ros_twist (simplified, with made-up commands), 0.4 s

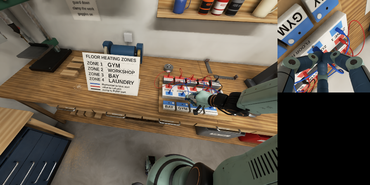R 410 -51 152, 56 35 -75, 68 33 66, 1, tips 0 -10 147, 6 1 144, -8 2 144. Base. Camera 41 219 675, 57 7 -82, 13 -99 0

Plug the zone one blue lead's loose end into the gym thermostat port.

twist: {linear: {x: -0.005, y: 0.001, z: -0.084}, angular: {x: 0.00, y: 0.00, z: 0.00}}
gripper: {position: 0.000}
thumb: {thumb_x: 0.000, thumb_y: 0.000, thumb_z: 0.000}
index: {index_x: 0.000, index_y: 0.000, index_z: 0.000}
middle: {middle_x: 0.000, middle_y: 0.000, middle_z: 0.000}
cmd_vel: {linear: {x: 0.000, y: 0.000}, angular: {z: 0.000}}
